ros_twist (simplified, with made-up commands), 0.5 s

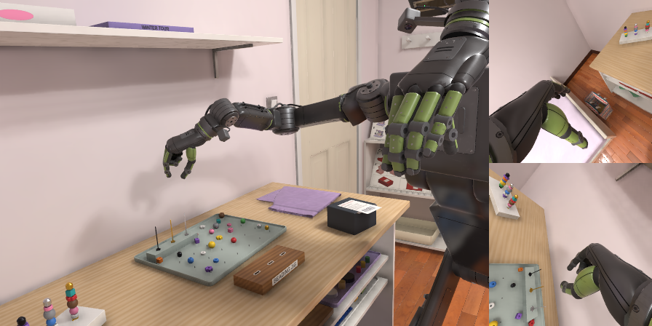R 553 -505 254, 15 -33 -93, 94 -23 24, 15, tips 15 24 125, 16 65 126, 6 43 75, -10 41 66, -21 39 60. L 509 227 403, 0 0 -100, -100 0 0, 96, tips 15 12 123, 21 -106 124, 4 -106 125, -13 -107 122, -28 -104 102. Base. Camera 933 502 511, -51 -83 -22, -84 53 -7

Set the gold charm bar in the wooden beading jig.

right_twist: {linear: {x: 0.020, y: -0.056, z: -0.094}, angular: {x: 0.36, y: 0.08, z: -0.36}}
right_gripper: {position: 0.004}
right_thumb: {thumb_x: 0.000, thumb_y: 0.006, thumb_z: -0.001}
right_index: {index_x: -0.001, index_y: -0.007, index_z: -0.001}
right_middle: {middle_x: 0.000, middle_y: 0.000, middle_z: -0.002}
right_ring: {ring_x: 0.000, ring_y: -0.002, ring_z: 0.000}
right_little: {little_x: -0.001, little_y: 0.002, little_z: 0.001}
left_twist: {linear: {x: 0.000, y: -0.001, z: 0.000}, angular: {x: 0.00, y: 0.00, z: 0.00}}
left_gripper: {position: 0.096}
left_thumb: {thumb_x: 0.000, thumb_y: 0.000, thumb_z: 0.000}
left_index: {index_x: 0.000, index_y: 0.000, index_z: 0.000}
left_middle: {middle_x: 0.000, middle_y: 0.000, middle_z: 0.000}
left_ring: {ring_x: 0.000, ring_y: 0.000, ring_z: 0.000}
left_little: {little_x: 0.000, little_y: 0.000, little_z: 0.000}
cmd_vel: {linear: {x: 0.000, y: 0.000}, angular: {z: 0.000}}
